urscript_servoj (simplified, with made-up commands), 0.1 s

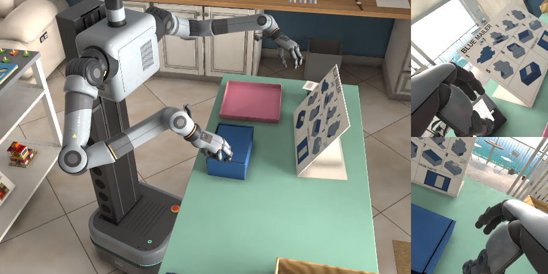R joints 15 50 -36 132 28 -67 55, 500 -98 953, 0 26 -96, 98 18 5, 61, tips 17 8 123, 27 86 125, 6 85 124, -13 40 67. L joints -9 58 25 91 88 -54 -35, 524 580 970, 32 -10 -94, -92 22 -33, 44, tips 17 -17 124, 26 -77 125, 6 -77 124, -13 -40 67. Torso joints 692. Base. Camera 1036 -1113 1985, -38 67 -64, 88 48 -2
right: servoj([0.2592, 0.8666, -0.6334, 2.2989, 0.4939, -1.1714, 0.9677])
right: rq_move(93)
right: set_thumb([0.017, 0.008, 0.123])
right: set_index([0.027, 0.086, 0.125])
right: set_middle([0.006, 0.085, 0.124])
right: set_ring([-0.013, 0.040, 0.067])
left: servoj([-0.1609, 1.0053, 0.4299, 1.5915, 1.5353, -0.9466, -0.6114])
left: rq_move(139)
left: set_thumb([0.017, -0.017, 0.124])
left: set_index([0.026, -0.077, 0.125])
left: set_middle([0.006, -0.077, 0.124])
left: set_ring([-0.013, -0.040, 0.067])
set_torso([0.692])
set_base([0.000, 0.000, 0.0000])

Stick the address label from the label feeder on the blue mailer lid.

right: servoj([0.2609, 0.8660, -0.6332, 2.2963, 0.4969, -1.1714, 0.9667])
right: rq_move(94)
right: set_thumb([0.017, 0.008, 0.124])
right: set_index([0.027, 0.085, 0.125])
right: set_ring([-0.013, 0.040, 0.066])
left: servoj([-0.0695, 0.9564, 0.4405, 1.4204, 1.5592, -0.8848, -0.7494])
left: rq_move(138)
left: set_thumb([0.017, -0.016, 0.124])
left: set_index([0.026, -0.077, 0.124])
left: set_middle([0.006, -0.078, 0.125])
set_base([0.000, 0.000, 0.0005])
